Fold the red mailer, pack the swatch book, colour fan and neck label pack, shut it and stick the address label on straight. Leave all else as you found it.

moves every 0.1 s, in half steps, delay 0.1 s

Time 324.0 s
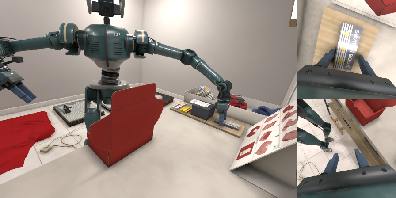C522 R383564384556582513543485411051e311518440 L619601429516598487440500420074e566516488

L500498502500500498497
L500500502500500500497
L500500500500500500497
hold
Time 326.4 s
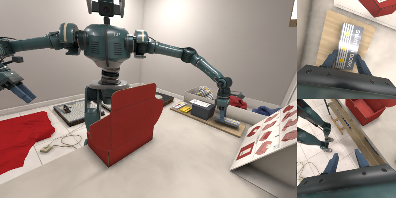C522 R383564384556582513543485411051e311518440 L617595430516598488440500420058e567513492

L483402513500500500497
L485408511500500500497
L491444506500500500497
L496482501500500500497
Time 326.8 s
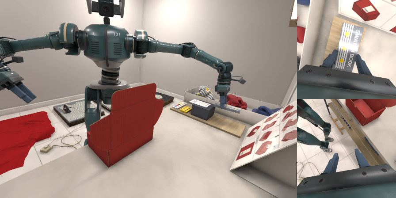C522 R383564384556582513543485411051e311518440 L614575433517598487439500420058e568506503

hold
hold
L500500500
hold
L492500500500498500500
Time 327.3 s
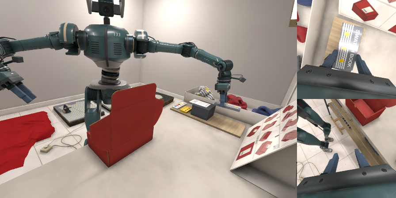C522 R383564384556582513543485411051e311518440 L614574433517598487440500420058e568505504

L453502498500488500500
L413502496500478500500
L393500496500474500500
L388502497500474502500
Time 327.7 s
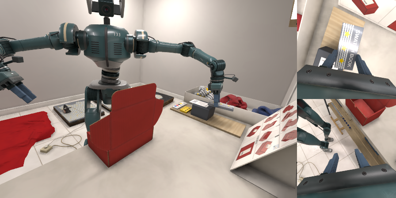C522 R383564384556582513543485411051e311518440 L601574432519598489449500414058e568505507

L391504495500474502500
L393502496500472502500
L391502495500472500500
L391502495500472500500
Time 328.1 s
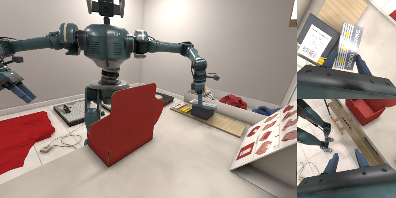C522 R383564384556582513543485411051e311518440 L577575432520598493467500405058e567504509

L391502495500472502500
L391502495500472502500e503506456
L391502495502472500500e502506443
L393502494500472500500
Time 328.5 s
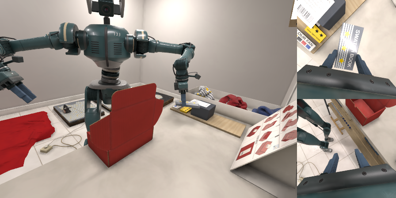C522 R383564384556582513543485411051e311518440 L553575431521598497488500401058e568506502

L391502492500472500500
L391502485500472500500
L394504478500472500500
L396504470500470502500e470516398
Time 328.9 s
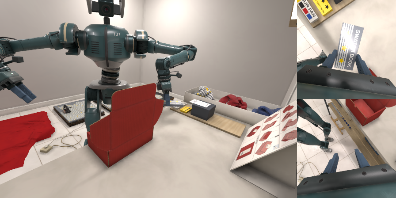C522 R383564384556582513543485411051e311518440 L529576428521598502508500400058e566509486

L398502460500470502500e459516393
L404502449500470500500
L413506439500470500500
L419506430498472500500
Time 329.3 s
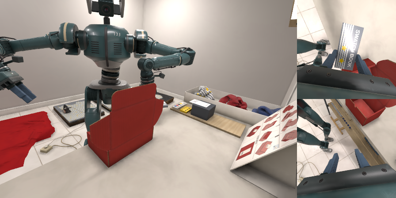C522 R383564384556582513543485411051e311518440 L507577418520598507531501405058e557514462

L422504422498472500500
L427504419498474500500
L429504418498474500500
L428504415498474502500
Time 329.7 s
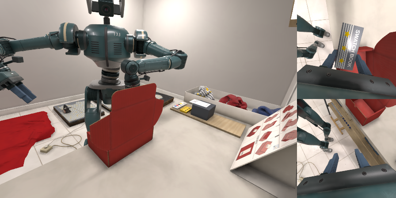C522 R383564384556582513543485411051e311518440 L492578404519598511548500412058e542518443

L428504415498474502500
L429504418498474500500
L429504418498472500500
L435502421498474500500
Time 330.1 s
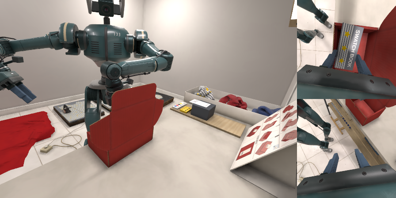C522 R383564384556582513543485411051e311518440 L474579383516598515567501426058e521519430

L461500451498486500500
L488500481
L503500496498500502497
L504500499498500500497
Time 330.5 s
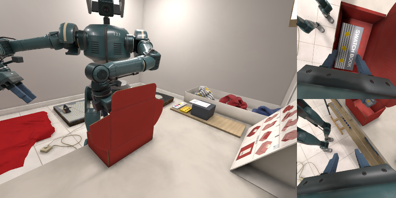C522 R383564384556582513543485411051e311518440 L467579375514598516574500432058e505518425

L502500500498500500497
L500500500500500500497
L502500500500500500497
L500500500500500500497
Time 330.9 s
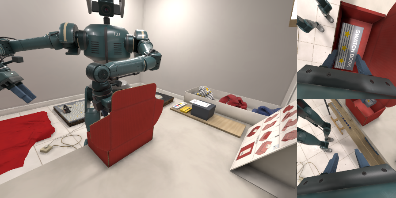C522 R383564384556582513543485411051e311518440 L467579375514598515574500432058e506518425

L500500500500500500497
L500500500500500500497
L500500500500500500497
L502506498500500500497
L518532494500500500497
L531560490500500500497
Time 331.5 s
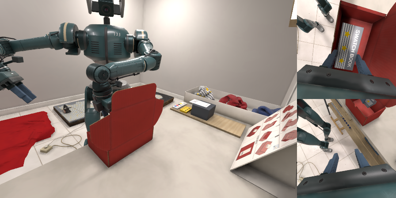C522 R383564384556582513543485411051e311518440 L468580375514598515574500432058e506519425

L529578496500500500497
L519580506500500500497
L508564510
L505544507
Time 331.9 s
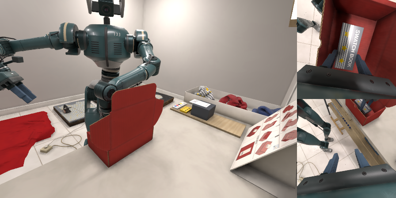C522 R383564384556582513543485411051e311518440 L473597375514598515574500433058e506526427

L505532505
L505524505
L502514502
hold
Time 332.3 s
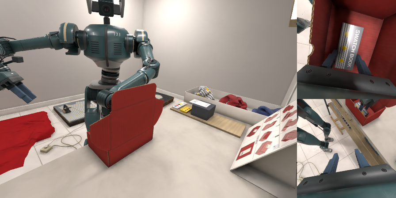C522 R383564384556582513543485411051e311518440 L474603376514598515574500433058e505529428

hold
hold
L500502500500500500515
hold
hold
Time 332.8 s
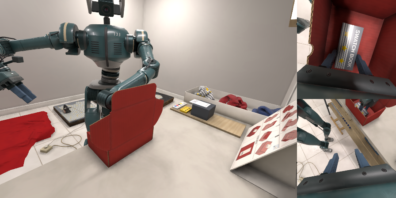C522 R383564384556582513543485411051e311518440 L474604376514598516574500433065e505530428

hold
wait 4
L498498500
hold
hold
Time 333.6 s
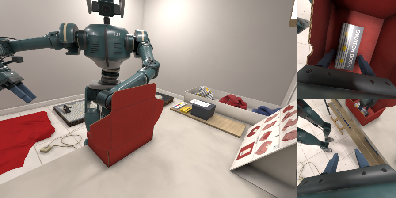C522 R383564384556582513543485411051e311518440 L474604376514598515574500433073e505530428

hold
L489458492
L479414483
L473398484
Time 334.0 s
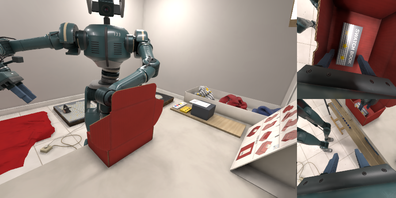C522 R383564384556582513543485411051e311518440 L472597374514598515574500432073e505528428

L474408497
L497434526
L525462556498500502500
L552482574
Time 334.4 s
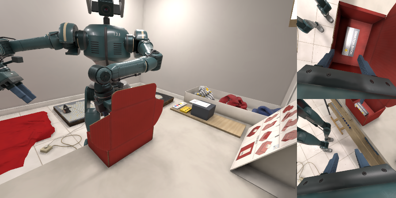C522 R383564384556582513543485411051e311518440 L469581375514598515574500432073e507519426

L567494579499498504497
L571500580499498504500
L571500580
L571500580500500502500
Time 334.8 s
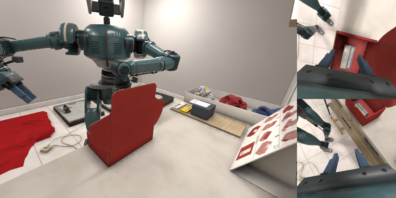C522 R383564384556582513543485411051e311518440 L483578394512599512574499433070e530519435

L573502581497500504500
L573502581497498504500
L571502580
L571502580500500502497
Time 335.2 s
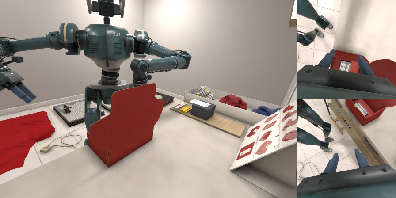C522 R383564384556582513543485411051e311518440 L497578409510599510574499433070e549518452

L571502578499500504500
L571500578499498504500
L569500578498500502500
L570498576498500502500
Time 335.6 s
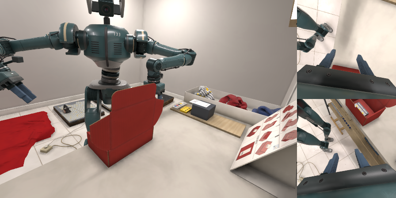C522 R383564384556582513543485411051e311518440 L515578428507599508575500434067e562515474

L572498576499500504500
L571500578499500504497
L569500578498498502500
L569498578498498502500
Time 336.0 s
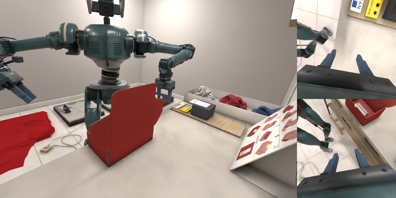C522 R383564384556582513543485411051e311518440 L530578445505600506575500433064e568508500

L569498578497500504500
L572500576497500504500e468456612
L572500576498498502500
L570498576498498502497
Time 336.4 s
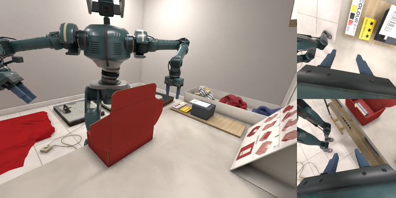C522 R383564384556582513543485411051e311518440 L546577462503600503575500434064e563498526

L569498578498500502500
L571500578498500502500e451470569
L571500578497500504500e453478560
L571500578e457482550
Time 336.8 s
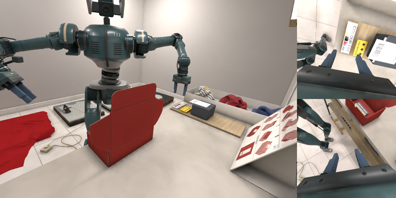C522 R383564384556582513543485411051e311518440 L561577479502600501575500434061e553489544

L566498573498500502500
L540500545
hold
hold
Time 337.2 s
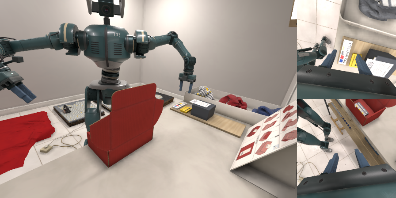C522 R383564384556582513543485411051e311518440 L573577492500600499576500434061e545486552

L498500498502500500497
hold
hold
hold
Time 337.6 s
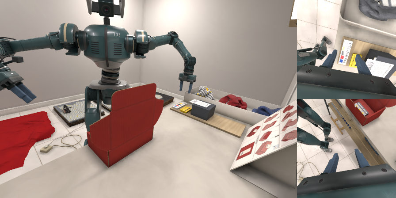C522 R383564384556582513543485411051e311518440 L572577492500600500576500434058e546486552

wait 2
L506546501500504500500
L508590502500506500500
L506598501e536528467
L502580502498502500500
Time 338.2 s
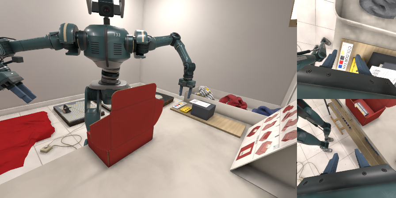C522 R383564384556582513543485411051e311518440 L573590492500600501574501433058e550488548

L500558502
L500540500
L500522500
hold
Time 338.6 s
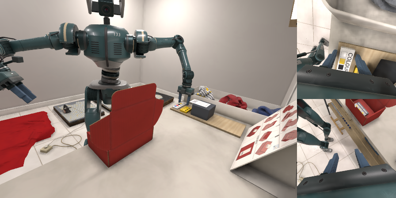C522 R383564384556582513543485411051e311518440 L574601492500600499573500432058e555493542

hold
L500498500500500500497
L500500498502500500497
hold
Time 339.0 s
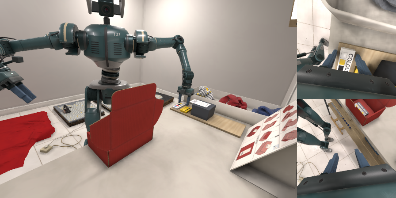C522 R383564384556582513543485411051e311518440 L574602492500600500573500432055e555493541

L500500500500500500497
hold
L498500502500500500497
hold
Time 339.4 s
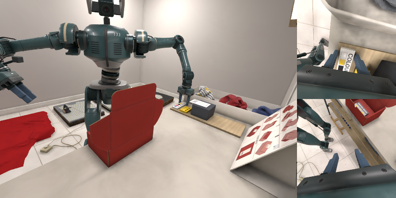C522 R383564384556582513543485411051e311518440 L574602492500600500573500432049e555493541

L500500500500500500497
hold
L502500500500500500497
hold
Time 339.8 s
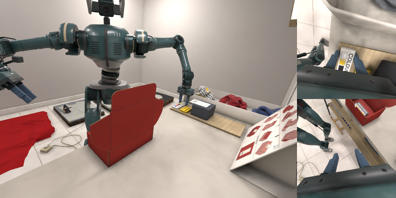C522 R383564384556582513543485411051e311518440 L573602492500600500573500432043e555493541

L500500500500500500497
hold
L498500500500500500497
L500500500500500500497
L500500500500500500497
L500500500500500500497
L500500500500500500497
L500500500500500500497
L500496500500500500497
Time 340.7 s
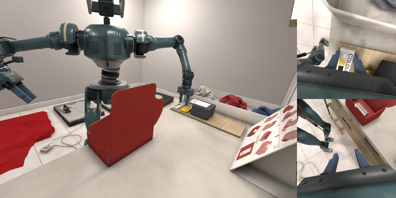C522 R383564384556582513543485411051e311518440 L574602492500600500573500432042e555493541

L500482498500500500497
L500462500500500500497
L500438500500500500497e472484537
L498418500500500500497
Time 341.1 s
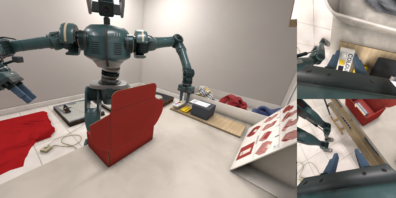C522 R383564384556582513543485411051e311518440 L574596492500600500573500432041e554492543

L500410498500500500497
L500416500500500500497
L500448500500500500497
L500484500500500500497
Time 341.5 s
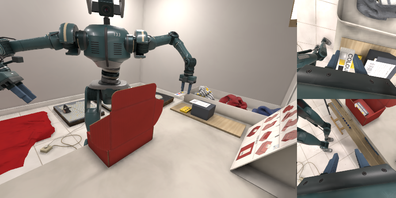C522 R383564384556582513543485411051e311518440 L574578492501600500573500432041e546486551

hold
hold
hold
L470500467e512510490
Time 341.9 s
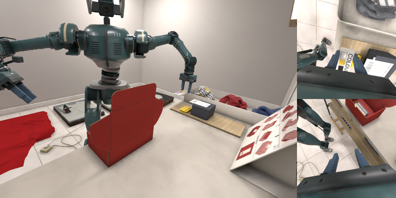C522 R383564384556582513543485411051e311518440 L574577492500600500573500432041e546486551

L441500432e528516473
L429502420e537518459
L429502422500500502500e541522451
L431500422e543530444
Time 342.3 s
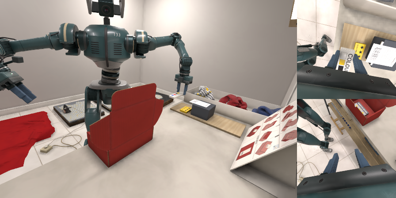C522 R383565384556582514543485411051e311518440 L561577478501600501573500432041e551489546

L431500422
L428502424
L430502424
L431502422
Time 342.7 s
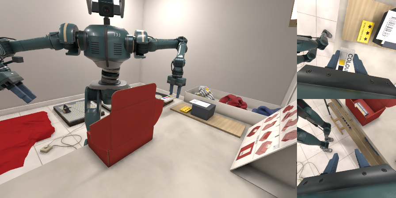C522 R383564384556582513543485411051e311518440 L546578461500600500573500432041e560495532

L431502422
L429502422
L429502422
L431500422e501538386
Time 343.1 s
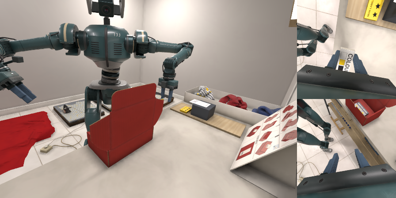C522 R383564384556582513543485411051e311518440 L530578444500600500573500432041e567505510

L430500424e491530386
L430502424e483528388
L431502422
L431502422500500500497
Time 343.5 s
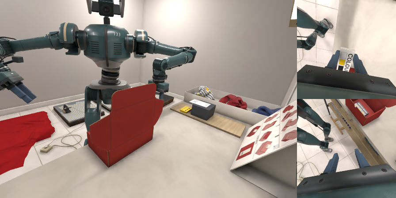C522 R383565384556582513543485411051e311518440 L515578427500600500574500432041e566512485

L429500422498500500497
L428500424498500500497
L431502422498500500497
L431504422500500500497
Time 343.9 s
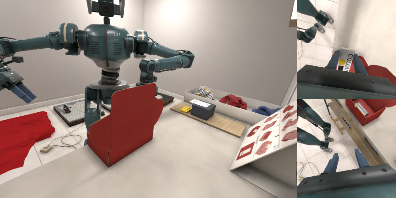C522 R383564384556582513543485411051e311518440 L501579412500600500574500432041e557518462

L431504422500500500497
L433504421498500500497
L440512424498500502497
L470540440498500502497
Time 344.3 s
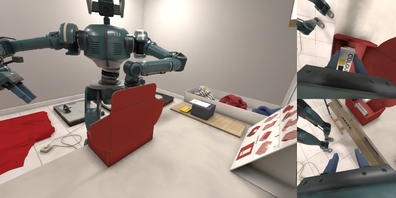C522 R383564384556582513543485411051e311518440 L484580393500600501574500433041e542521444

L500570461498500500497
L512578482498502500497
L507568495500502502497
L502550500500500502497
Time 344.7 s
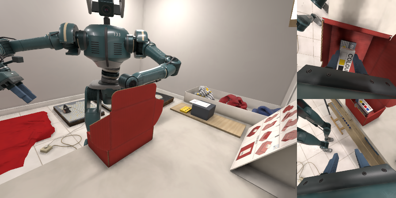C522 R383564384556582513543485411051e311518440 L483594385500600500574500432041e533526439

L500534500498500500497
L502518500
L502506500
hold
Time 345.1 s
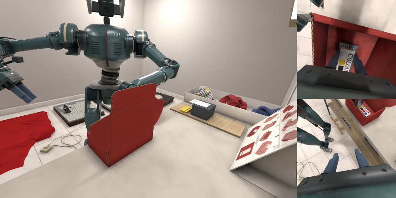C522 R383564384556582513543485411051e311518440 L483600385500600500574500432041e532530440

L500500502500500500497
L500498500500500500515
L500500500
L500500500
